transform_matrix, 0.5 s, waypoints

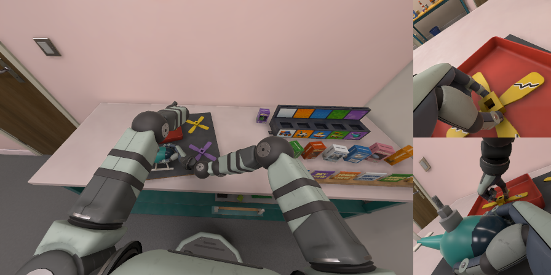R 450 255 73, -19 97 -17, 98 20 0, 66, tips 13 0 104, 17 77 106, 3 80 105, -10 76 103. L 651 344 32, 33 8 -94, 20 -98 -1, 16, tips 13 -17 105, 13 -54 106, 5 -38 53, -9 -36 47. Base. Head 8 49. Camera 133 12 591, 65 9 -76, 14 -99 0
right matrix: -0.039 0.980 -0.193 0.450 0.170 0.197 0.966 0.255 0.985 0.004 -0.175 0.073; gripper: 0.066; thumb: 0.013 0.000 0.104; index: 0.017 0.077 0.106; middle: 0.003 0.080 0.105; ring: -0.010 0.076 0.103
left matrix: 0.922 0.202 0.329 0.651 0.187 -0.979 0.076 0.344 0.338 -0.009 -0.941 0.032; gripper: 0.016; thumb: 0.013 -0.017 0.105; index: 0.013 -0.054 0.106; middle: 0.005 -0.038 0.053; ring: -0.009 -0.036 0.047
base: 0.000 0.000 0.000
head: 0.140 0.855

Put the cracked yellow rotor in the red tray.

right matrix: -0.036 0.981 -0.193 0.450 0.172 0.196 0.965 0.255 0.984 0.002 -0.176 0.073; gripper: 0.051; thumb: 0.015 0.030 0.102; index: 0.016 0.059 0.106; middle: 0.003 0.071 0.105; ring: -0.009 0.072 0.103
left matrix: 0.922 0.201 0.330 0.650 0.187 -0.979 0.076 0.344 0.338 -0.009 -0.941 0.031; gripper: 0.020; thumb: 0.013 -0.013 0.105; index: 0.013 -0.058 0.106; ring: -0.009 -0.036 0.048
